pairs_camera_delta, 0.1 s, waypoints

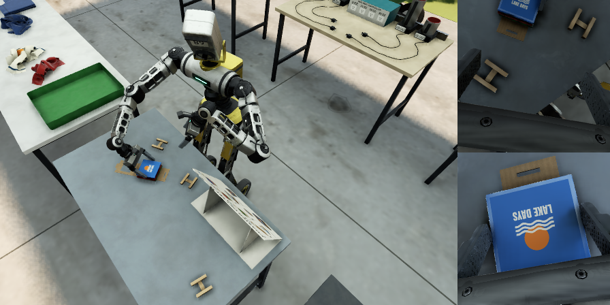R -415 76 1472, 61 58 54, -21 78 -59, 99. L -206 -77 1313, -56 47 68, 8 -79 61, 110. Base. Camera 1256, 0 -61 -79

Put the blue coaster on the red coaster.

R: position x=+0 y=+5 z=+7 rotation rx=-0.4 ry=+0.0 rz=+0.4 grip=-11 | L: position x=+0 y=+0 z=-1 rotation rx=+0.1 ry=-0.3 rz=+0.2 | base forward=+0 left=+0 turn_left=+0.0
